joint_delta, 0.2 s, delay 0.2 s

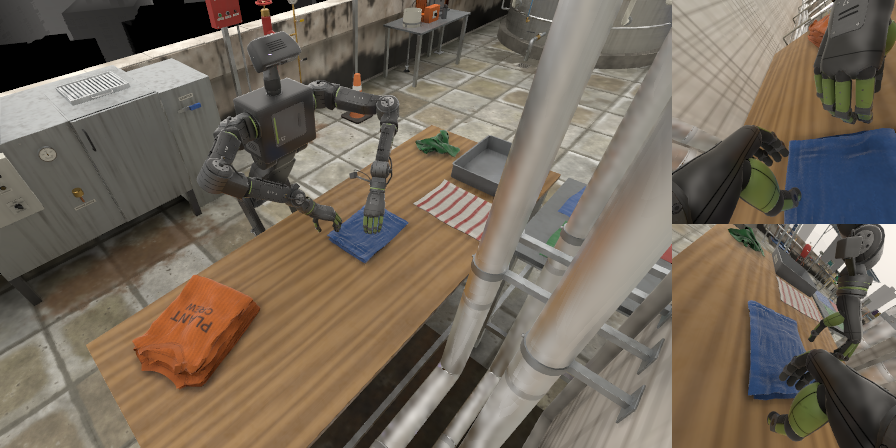R joints 100 45 -133 117 52 -18 34, 412 -110 86, 4 3 -100, 48 88 5, 46, tips 15 16 124, 21 77 125, 4 77 125, -13 78 121, -28 80 110. L joints 89 24 -113 83 92 -27 0, 541 0 103, 3 -4 -100, -50 86 -5, 46, tips 15 -16 124, 21 -77 125, 4 -78 126, -13 -78 122, -27 -80 109. Torso joints 461. Base. Camera 1228 -813 1113, -54 49 -68, 70 71 -4

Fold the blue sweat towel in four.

R554369385422796635205501t500500500i500500500m500500500r500500500l501501500 L408394600298661396177501t500500500i500501500m500500500r500500500l500500500 T501 B500500500
